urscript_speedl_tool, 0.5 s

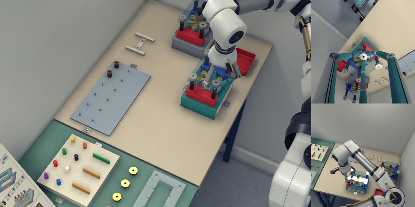R 244 1282 1064, 2 99 15, -97 -2 25, 20, tips 0 -16 199, 15 8 198, -14 8 199. Base. Camera 1439, 3 80 60, 100 -4 0

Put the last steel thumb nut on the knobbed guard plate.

speedl(in_tool([0.001, -0.001, 0.002, 0.00, 0.00, 0.00]), a=5)
rq_move(248)
set_thumb([0.000, 0.000, 0.000])
set_index([0.000, 0.000, 0.000])
set_middle([0.000, 0.000, 0.000])
set_base([0.000, 0.000, 0.000])
